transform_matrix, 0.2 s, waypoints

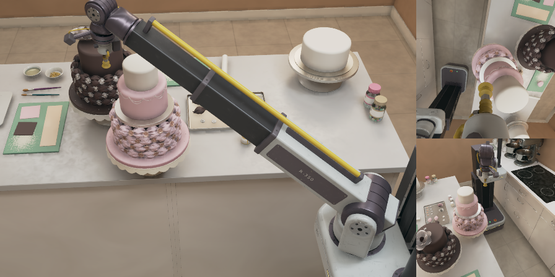R 756 -364 516, 8 -8 -99, 42 -90 10, 40. Camera 537 854 1374, -4 -72 -69, -100 6 0
matrix: 0.906 0.417 0.076 0.756 0.422 -0.904 -0.075 -0.364 0.038 0.100 -0.994 0.516; gripper: 0.040

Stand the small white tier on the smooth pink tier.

matrix: 0.906 0.417 0.078 0.757 0.422 -0.904 -0.073 -0.363 0.040 0.099 -0.994 0.516
